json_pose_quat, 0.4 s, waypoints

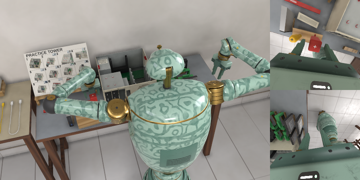R 322 -388 1081, -6 20 -98, -94 -33 -1, 38. L 422 361 1011, 20 2 -98, 12 -99 1, 66. Base. Camera -829 279 2238, 70 -10 -70, -20 -98 -6
{"right": {"position": [0.322, -0.388, 1.081], "rotation": [0.065, -0.812, 0.574, 0.081], "gripper": 0.038}, "left": {"position": [0.422, 0.361, 1.011], "rotation": [0.003, -0.993, -0.061, -0.102], "gripper": 0.066}, "base": [0.000, 0.000, 0.000]}

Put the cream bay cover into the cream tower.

{"right": {"position": [0.323, -0.388, 1.081]}, "left": {"position": [0.456, 0.390, 1.037], "rotation": [0.009, -0.982, -0.182, -0.054]}}
